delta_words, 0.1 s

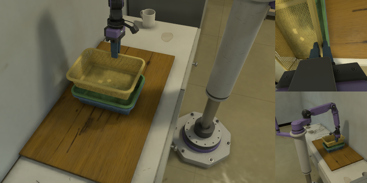R -101 638 788, -7 98 -21, 31 22 92, 13. Camera 833, -1 75 67, 100 1 0

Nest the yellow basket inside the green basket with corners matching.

R down 5 near 1 tipaway 0 close 4
